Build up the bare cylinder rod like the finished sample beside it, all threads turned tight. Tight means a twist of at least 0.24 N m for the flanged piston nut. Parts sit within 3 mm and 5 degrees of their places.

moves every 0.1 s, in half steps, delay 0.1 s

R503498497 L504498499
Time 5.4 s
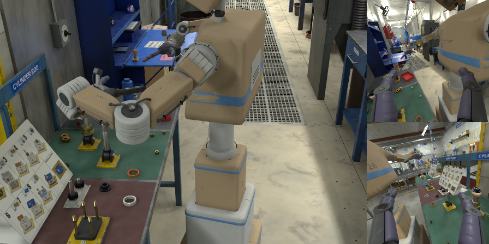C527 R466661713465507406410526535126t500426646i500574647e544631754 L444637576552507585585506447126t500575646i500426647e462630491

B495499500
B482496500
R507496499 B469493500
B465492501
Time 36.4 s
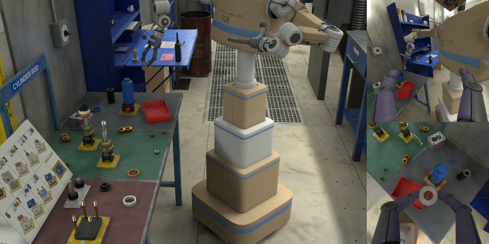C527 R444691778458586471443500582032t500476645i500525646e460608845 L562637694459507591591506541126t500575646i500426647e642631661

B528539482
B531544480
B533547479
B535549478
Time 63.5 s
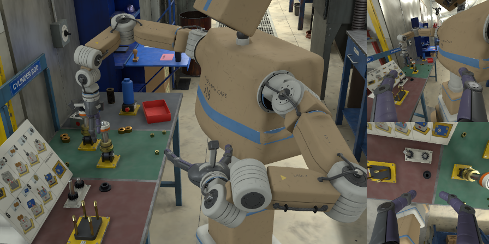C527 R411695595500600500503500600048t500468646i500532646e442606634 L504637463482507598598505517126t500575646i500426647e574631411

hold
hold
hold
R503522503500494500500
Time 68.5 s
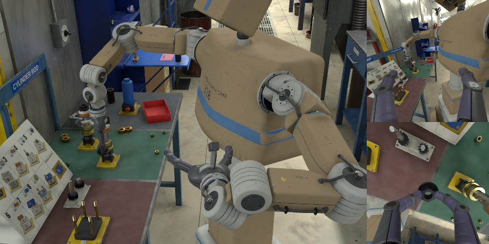C527 R412714607500600500475500597023t500481645i500520646e444614641 L504637462482507598598506517126t500575646i500426647e574630411

R510436599501514499500
R510440599500514500500
R512444601500514500500
R511454588501512499500
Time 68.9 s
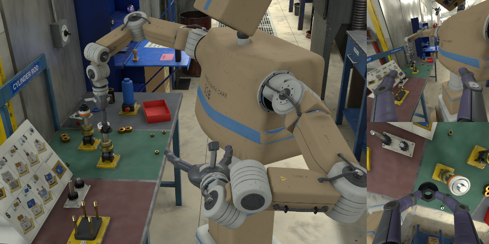C527 R414699630500600499486501599023t500481645i500520646e456608660 L504637462482507598598506517126t500575646i500426647e574630411

R508466564501508499500
R504476540501506499500
R503484524
R504490516
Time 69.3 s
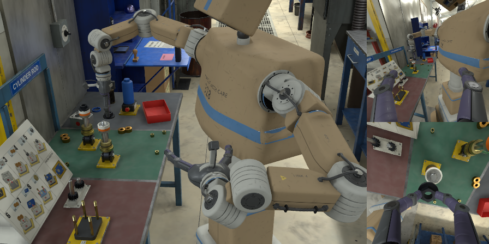C527 R415694641500600499491501600023t500481645i500520646e460608664 L504637463482507598598506517126t500575646i500426647e574630411

hold
hold
Rt500530485i500456473
hold
hold
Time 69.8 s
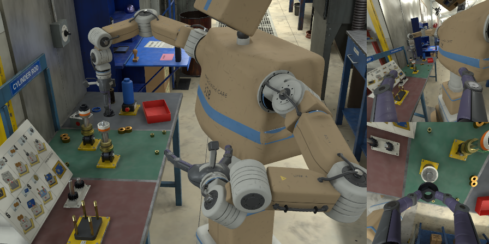C527 R415693643501600500491500600023t500481645i500520646e461608664 L503637463482507598598506517126t500575646i500426647e574630411

hold
hold
R503496497
hold
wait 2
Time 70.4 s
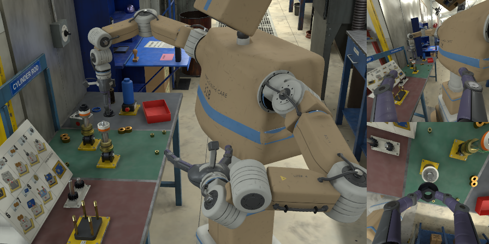C527 R415693643501600500491500600023t500481645i500520646e461608664 L503637463482507598598506517126t500575646i500426647e574630411

R486508502501490501500
R467518503500482503500
R465524503499482501500
R474522502499486501500
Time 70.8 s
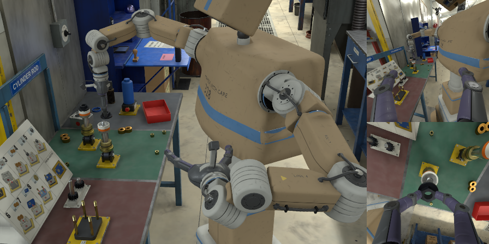C527 R410696643500600500482500598023t500481645i500520646e457608660 L503637463482507598598506517126t500575646i500426647e574630411

R487518501501490501500
R496514501
R501512501
R503512500
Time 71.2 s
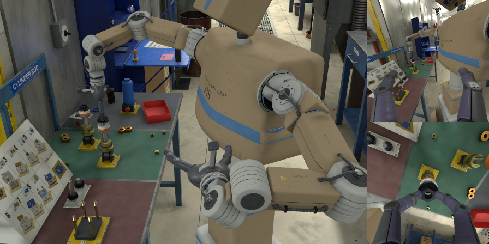C527 R407700644500600500478499598023t500481645i500520646e455610658 L504637463482507598598506517126t500575646i500426647e574630411

R503506500
R501500499
hold
hold
R503498500499532501500
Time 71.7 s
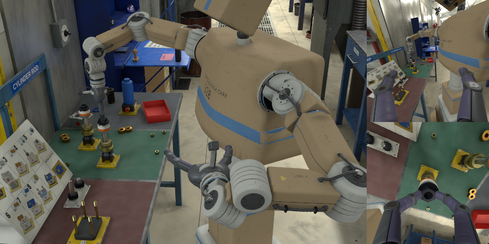C527 R407702644500600501478499598023t500481645i500521646e455610658 L504637463482507598598506517126t500575646i500426647e574630411

R503498500499566501500
R503498500500594500500
R501498499500608500500
R503498497500614500500
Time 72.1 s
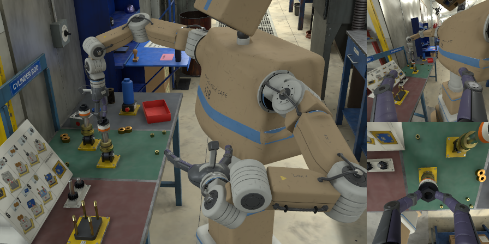C527 R407702644500600501537499593023t500481645i500521646e455612659 L503637463482507598598506517126t500575646i500426647e574630411

R503498497499614501500e497500494
R503498497500618500500
R503498497500616500500
R503498497499616501500
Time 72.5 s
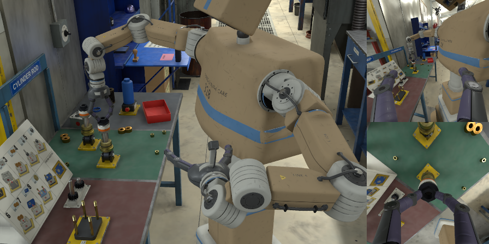C527 R407702644500600501593499537023t500481645i500521646e455612658 L503637463482507598598506517126t500575646i500426647e574630411

R503498494499616501500
R503498494500614500500
R502498496500616500500e496500493
R500498494500616500500
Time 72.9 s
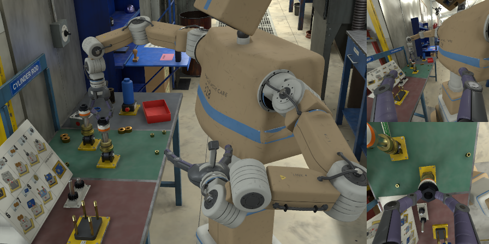C527 R408702644501600500590500457023t500481645i500520646e455614659 L503637463482507598598506517126t500575646i500426647e573630411

R500498494500616500500
R500498494499616501500e496498496 Le499500499
R500498494500616503500
R500498494500616503500
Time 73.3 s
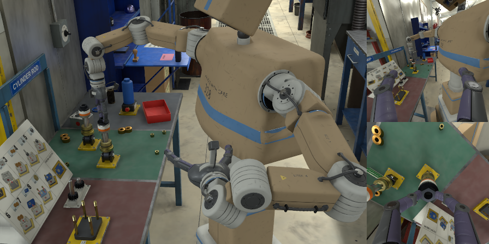C527 R408702644501600500529500404023t500481645i500520646e455614659 L504637463482507598598506517126t500575646i500426647e574630411

R499498496500618500500e496500496
R499498496500616500500
R499498496500614500500
R497498497499616501500e500498497
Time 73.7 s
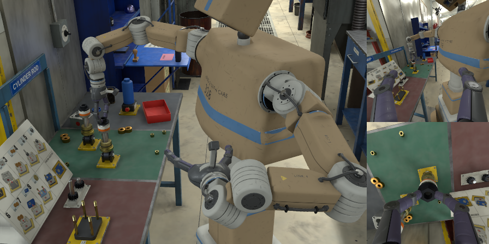C527 R408702644501600500450501413023t500480645i500520646e455615659 L504637463482507598598506517126t500575646i500426647e574630411

R497498497499618501500
R499498499500616503500
R499498499501618501500e499502499
R499498499500616500500e496494496
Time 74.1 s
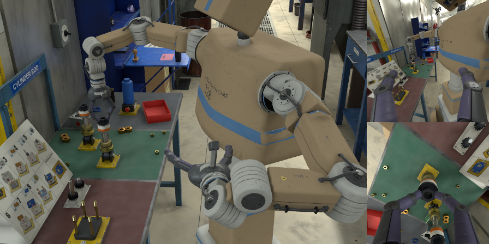C527 R408702644500600500405500469023t500480645i500520646e455615659 L504637463482507598598506517126t500575646i500426647e574630411

R499498499500612500500t500524489i500466482
R500498500499604501500t500508497i500487496
R500498500500586503500t500499500i500501500
R501498499500550500500t500497500i500503500
